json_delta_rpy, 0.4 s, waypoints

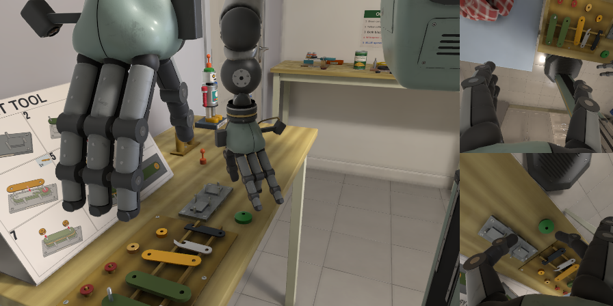R 371 57 919, -2 -1 -100, -69 72 1, 60, tips 0 -40 138, 23 101 130, 0 38 139, -23 99 133. L 357 432 1147, 0 0 -100, 0 -100 0, 126, tips 0 76 145, 23 -74 147, 0 -74 147, -23 -74 147. Base. Camera 202 685 1269, 28 -88 -39, -96 -30 -1

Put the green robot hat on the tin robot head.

{"right": {"position": {"x": -7.5, "y": 26.3, "z": -35.0}, "rotation": {"roll": 0.5, "pitch": -0.2, "yaw": 1.1}, "thumb": {"thumb_x": 0.0, "thumb_y": -0.8, "thumb_z": -0.1}, "index": {"index_x": 0.0, "index_y": 1.5, "index_z": -1.5}, "middle": {"middle_x": 0.0, "middle_y": 0.4, "middle_z": 0.0}, "ring": {"ring_x": 0.0, "ring_y": 3.9, "ring_z": -4.4}}, "left": {"position": {"x": 0.0, "y": -0.4, "z": 0.0}, "rotation": {"roll": 0.0, "pitch": 0.1, "yaw": 0.0}}, "base": {"forward": 0.0, "left": -0.1, "turn_left": 0.0}}
